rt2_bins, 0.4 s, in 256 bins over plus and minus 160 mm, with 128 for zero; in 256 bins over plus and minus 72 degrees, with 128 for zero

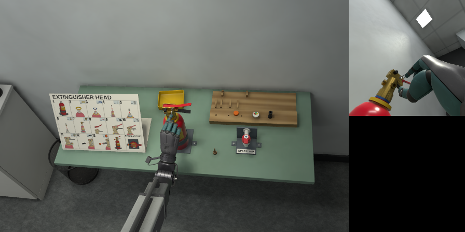R 689 88 283, 100 3 0, 0 -2 100, 14, tips 15 24 122, 15 71 123, 6 36 87, -9 31 78, -18 32 70. Base. Camera -26 -353 1557, 48 28 -83, 29 -94 -15

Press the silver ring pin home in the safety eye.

0 127 127 128 128 128 128 216 128 128 128 128 128 128 128 128 128 128 128 128 128 128 128 128 128 128
